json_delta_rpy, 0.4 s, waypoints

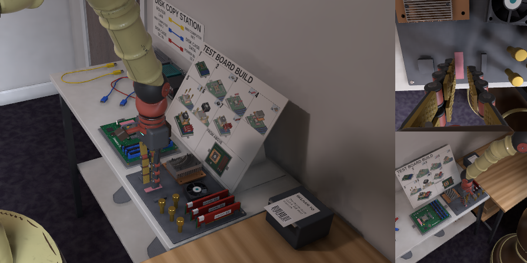R 527 262 47, 0 0 -100, -8 -100 0, 18. Camera 42 -562 830, 51 67 -55, 81 -58 4

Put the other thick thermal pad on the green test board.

{"arm": {"position": {"x": 2.1, "y": 1.8, "z": -22.1}, "rotation": {"roll": 0.0, "pitch": 0.0, "yaw": -0.5}}}
